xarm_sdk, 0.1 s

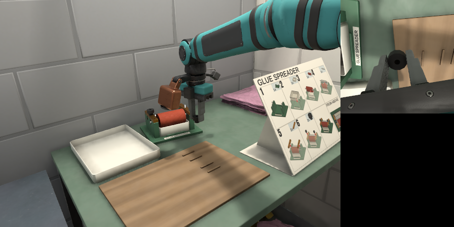R 642 -167 922, 0 1 -100, -100 -5 0, 29. Base. Camera 59 404 1256, 74 -57 -36, -64 -77 -8
arm.set_servo_cartesian([642.1, -166.9, 921.9, -180.0, 0.4, -86.9])
arm.set_gripper_position(222)
base.move(0.0, 0.0, 0.0)

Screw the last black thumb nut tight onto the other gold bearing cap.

arm.set_servo_cartesian([710.7, -206.7, 938.3, -180.1, 0.0, -63.4])
arm.set_gripper_position(148)
base.move(-0.1, -0.1, 0.0)
